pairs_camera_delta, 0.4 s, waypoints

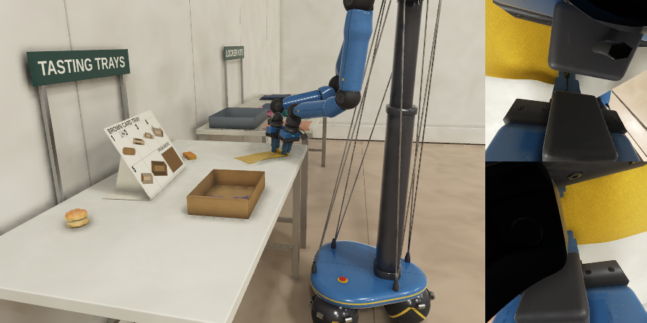R 167 -60 2022, -3 97 26, -88 10 -46, 5. L 212 -43 1950, -16 86 48, 87 -11 48, 7. Base. Camera 531, -2 -96 -28

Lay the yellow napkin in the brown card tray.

R: position x=-2 y=-14 z=-4 rotation rx=-0.3 ry=+0.7 rz=+0.2 grip=-5 | L: position x=-3 y=-14 z=-6 rotation rx=-0.6 ry=+0.7 rz=+0.2 grip=-6 | base forward=+0 left=+0 turn_left=+0.0
